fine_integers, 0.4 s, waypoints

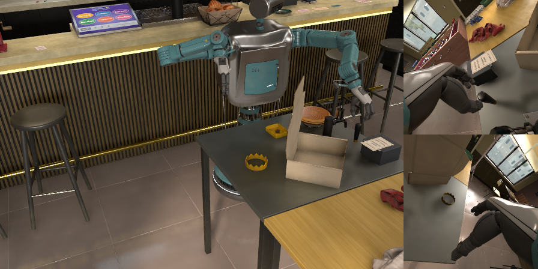R 426 -330 270, 0 0 -100, 97 -26 0, 96, tips 15 -12 123, 21 106 124, 4 106 125. L 691 237 137, 0 1 -100, -92 -38 0, 43, tips 15 -17 124, 24 -76 125, 6 -76 125. Base. Camera 1997 -938 997, -83 26 -50, 31 95 -3
42607,-33019,27024,24922,19119,-50,9600,1502,-1200,12308,2122,10562,12426,404,10631,12533,69058,23655,13745,-26070,17453,120,4343,1493,-1732,12387,2366,-7567,12512,618,-7582,12526,0,0,0

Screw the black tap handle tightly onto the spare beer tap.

42588,-33007,27049,24925,19122,-40,9600,1500,-1198,12308,2123,10560,12426,403,10630,12534,69056,23654,12445,-26738,16418,123,4327,1481,-1744,12387,2438,-7627,12485,645,-7625,12477,1,8,4
